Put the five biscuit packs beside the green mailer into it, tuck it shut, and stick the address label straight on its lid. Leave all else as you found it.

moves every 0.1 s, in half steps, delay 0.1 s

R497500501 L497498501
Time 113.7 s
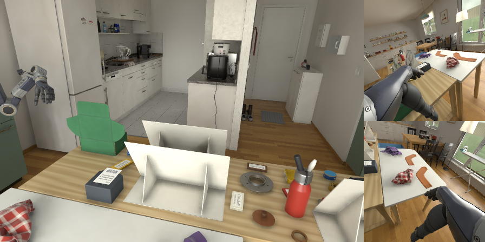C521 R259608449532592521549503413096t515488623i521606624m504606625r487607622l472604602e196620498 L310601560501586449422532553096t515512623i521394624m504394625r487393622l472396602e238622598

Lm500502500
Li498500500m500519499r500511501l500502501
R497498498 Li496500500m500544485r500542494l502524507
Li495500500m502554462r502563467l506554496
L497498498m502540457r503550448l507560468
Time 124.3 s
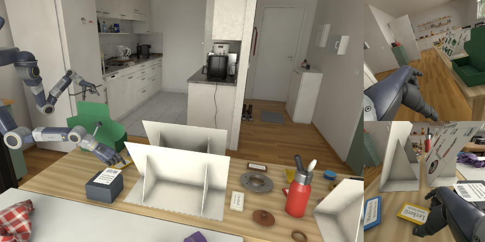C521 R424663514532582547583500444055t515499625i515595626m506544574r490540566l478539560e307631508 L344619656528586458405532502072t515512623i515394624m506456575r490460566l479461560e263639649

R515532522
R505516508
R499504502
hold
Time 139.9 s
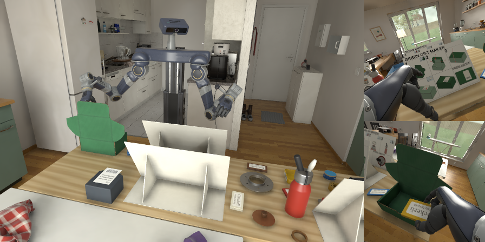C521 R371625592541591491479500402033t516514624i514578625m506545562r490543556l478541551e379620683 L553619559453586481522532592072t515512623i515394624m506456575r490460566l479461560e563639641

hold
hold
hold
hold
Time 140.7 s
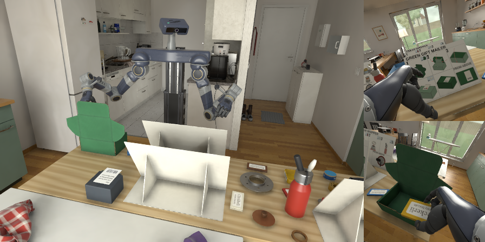C521 R371625592541591491479500402033t516514624i514578625m506545562r490543556l478541551e380620683 L553619561453586480518532593064t515507624i515400625m506456575r490460566l479461560e562640641

L512516529501468506500t500495500i500504500
L512518529501466506500t500492501i500508501m500500499r500500499l500500499
L512518529504466505500t500499500i500501500r500499500
L514518526504466505500
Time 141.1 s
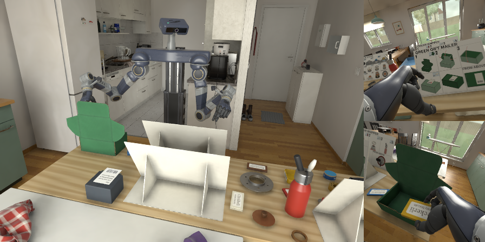C521 R371625592541591491479500402033t516514624i514578625m506545562r490543556l478541551e380620683 L556623566456584469493531595051t515498625i515409626m506456574r490460566l478461559e547644647

L516516520503466507500
L518514509501466506500m500500501l501500501
L520512499502468504500
L522512488504468505500
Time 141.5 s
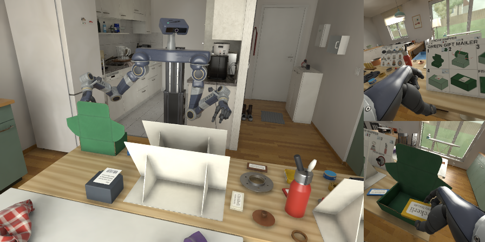C521 R371625592541591491479500402033t516514624i514578625m506545562r490543556l478541551e380620683 L559627569461583459467529590054t515500625i515406625m506456574r490459566l479461560e530644650

L522510481503466507500r500501500
L522510481503464507500
L522510481501466506500
L522508481501466506500
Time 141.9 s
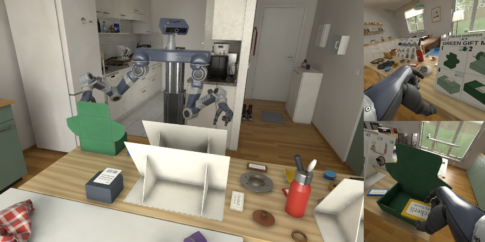C521 R371625592541591491479500402033t516514624i514578625m506545562r490543556l478541551e380620683 L564629564469582452443524579054t515500625i515406625m506456575r490460566l479461560e525643651

L522510481504466505500
L522510481502466504500
L522508481501464506500
L522508481501464506500
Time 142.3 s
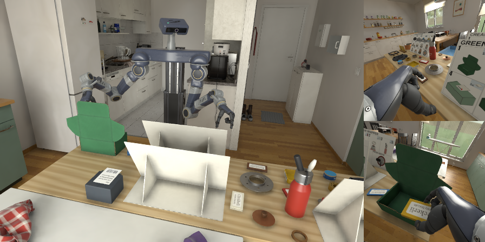C521 R371625592541591491479500402033t516514624i514578625m506545562r490543556l478541551e380620683 L569631560479582447424520562054t515500625i515406625m506456575r490460566l479461560e524643653

L522508481501466506500
L523510479503466507500
L525510480503466507500
L522510481501466506500
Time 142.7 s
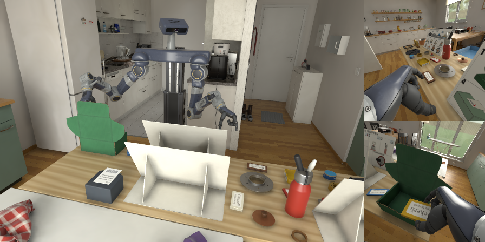C521 R371625592541591491479500402033t516514624i514578625m506545562r490543556l478541551e380620683 L574633555490582444410515540054t515500625i515406625m506456575r490460566l479461560e531644652

L522510481501464506500
L523508479503464507500
L523508479503466507500
L523508479503466507500
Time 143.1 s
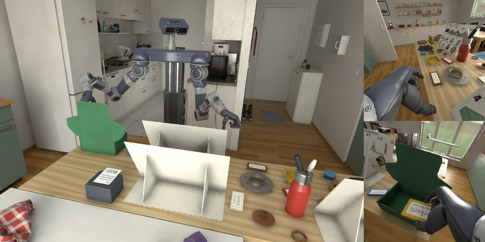C521 R371625592541591491479500402033t516514624i514578625m506545562r490543556l478541551e380620683 L579635550501583444402511514054t515500625i515406625m506456575r490460566l479461560e544644646

L521510478503466507500
L525514473501466506500
L530520465501466506500
L537528455503466507500
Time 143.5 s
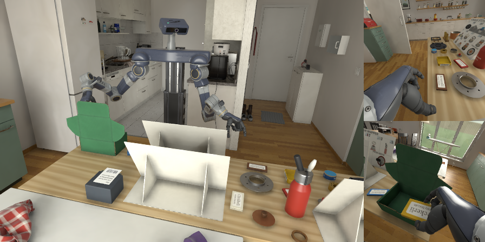C521 R371625592541591491479500402033t516514624i514578625m506545562r490543556l478541551e380620683 L585638544512584447401507488054t515500625i515406625m506456575r490460566l479461560e556641635

L539536444503466507500
L543542437503466507500
L544544436503466507500e524456420
L544544436501466506500
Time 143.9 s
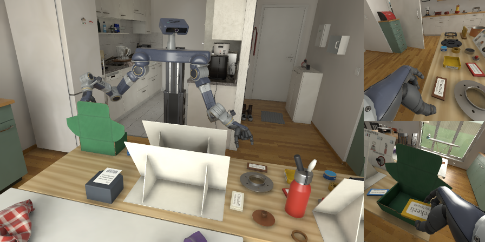C521 R371625592541591491479500402033t516514624i514578625m506545562r490543556l478541551e380620683 L595647531521586454407502462054t515500625i515406625m506456575r490460566l479461560e563634620

L544540440502468504500
L532532454502476504500
L522522469499484504500
L513510487499492502500
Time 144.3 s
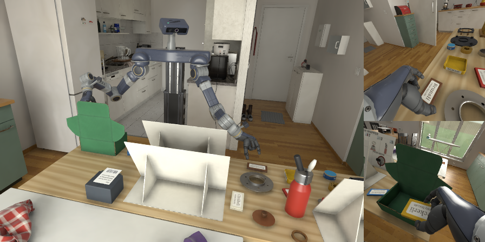C521 R371625592541591491479500402033t516514624i514578625m506545562r490543556l478541551e380620683 L603655519528588460418500443054t515500625i515406625m506456575r490460566l479461560e564623603

hold
hold
L501500503
hold
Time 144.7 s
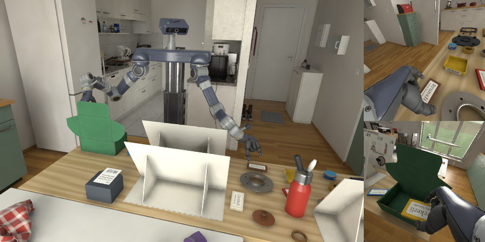C521 R371625592541591491479500402033t516514624i514578625m506545562r490543556l478541551e380620683 L604656518528587461419500442054t515500625i515406625m506456575r490460566l479461560e564621600

hold
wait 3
L499500509497498498500t500502500i500498500
L497500515492496495500
L495500518488494492500
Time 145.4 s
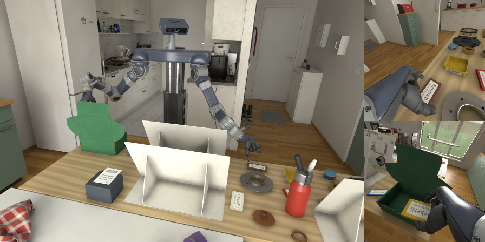C521 R371625592541591491479500402033t516514624i514578625m506545562r490543556l478541551e380620683 L604656519530586459419500441056t515502625i515405625m506456575r490460566l479461560e564622601

L494500520488494490500
L496500517489496491500
L500500512493496496500
L500500507497498498500
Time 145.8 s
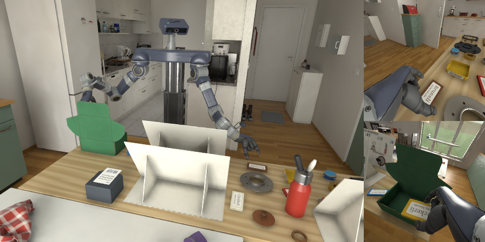C521 R371625592541591491479500402033t516514624i514578625m506545562r490543556l478541551e380620683 L603656522537581454422500438057t515502625i515404625m506456575r490460566l479461560e563627606

hold
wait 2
Rt500518497
L503502499
L507516497
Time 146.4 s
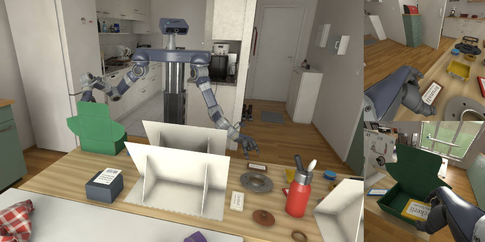C521 R371625592541591491479500402033t516514624i514578625m506545562r490543556l478541551e380620683 L603656523538580453422500437057t515502625i515404625m506456575r490460566l479461560e563627606

L513532494
L517544492
L518548490500498500500
L513542494
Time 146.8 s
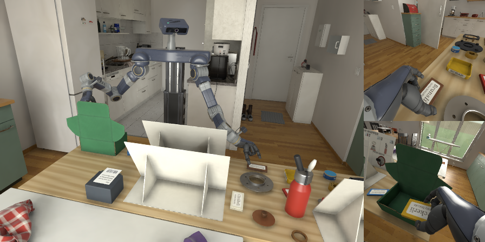C521 R371625592541591491479500402033t515514624i514578625m506545562r490543556l478541551e380620683 L606664521538580454422500437057t515502625i515404625m506456575r490460566l479461560e562627605

L508532498
L504526501
L502522501
L502512501
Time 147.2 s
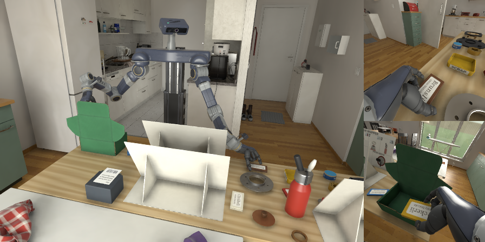C521 R371625592541591491479500402033t515514624i514578625m506545562r490543556l478541551e380620683 L607672520538580454423500437057t515502625i515404625m506456575r490460566l479461560e561626604

hold
Lt498500500
Li499500500
Lt498496500i499504500
Li499505500
hold
Lt499495500i500506500
Li500506500
Lt498495500i499506500
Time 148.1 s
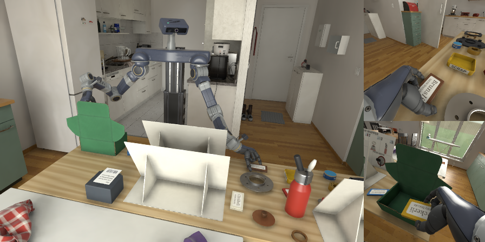C521 R371625592541591491479500402033t515514624i514578625m506545562r490543556l478541551e380620683 L608672520538580453422500437053t517500624i515408625m506456575r490460566l479461560e561626603

Lt498495500i499507500
Lt498494500
L501506503i500507500
Rt502518497 Lt499495500i500506500
Lt498494500i499506500
Li499502500
Lt498494500i500508500m500500499r500500499l500500499
